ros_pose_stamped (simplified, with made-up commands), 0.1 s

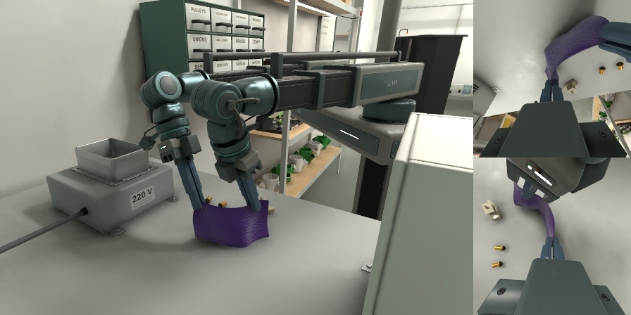R 611 349 87, -24 34 -91, 67 73 10, 3. L 499 373 82, -32 -17 -93, 51 -86 -2, 2. Camera 637 864 378, -19 -92 -35, -98 21 0
right_pose: {position: {x: 0.6109, y: 0.3492, z: 0.0870}, orientation: {x: -0.343, y: -0.914, z: -0.121, w: 0.177}}
right_gripper: {position: 0.0029}
left_pose: {position: {x: 0.4995, y: 0.3729, z: 0.0816}, orientation: {x: 0.947, y: 0.262, z: -0.182, w: 0.042}}
left_gripper: {position: 0.0023}

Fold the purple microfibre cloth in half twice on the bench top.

right_pose: {position: {x: 0.6124, y: 0.3507, z: 0.0881}, orientation: {x: -0.340, y: -0.915, z: -0.132, w: 0.173}}
right_gripper: {position: 0.0056}
left_pose: {position: {x: 0.5044, y: 0.3671, z: 0.0808}, orientation: {x: 0.924, y: 0.338, z: -0.173, w: 0.057}}
left_gripper: {position: 0.0000}
